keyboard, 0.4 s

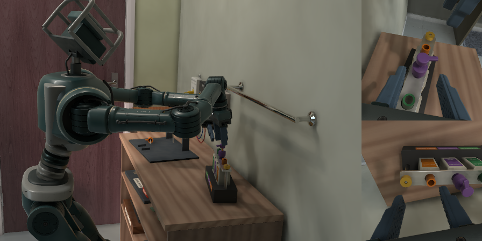R 170 453 1547, 16 98 8, -29 -3 96, 50. L 177 486 1685, 16 55 -82, -98 0 -19, 45. Base. Camera 689, 1 24 97, 100 -5 0

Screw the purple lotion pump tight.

R> d10 f7 w57 k4 q12 j5 L> a25 w68 i8 q2 j2
